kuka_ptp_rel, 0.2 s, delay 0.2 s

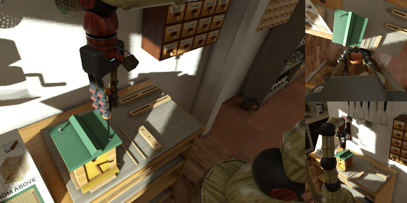R joints -21 -2 15 95 0 73 17, 483 180 357, -1 0 -100, 8 -100 0, 31. Torso joints 177. Base. Camera 169 435 739, 41 -62 -67, -78 -62 10

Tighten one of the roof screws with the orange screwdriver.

PTP_REL {A1 0.25, A2 0.12, A3 0.07, A4 -0.20, A5 0.49, A6 -0.12, A7 22.12}
GRIP(0.0)
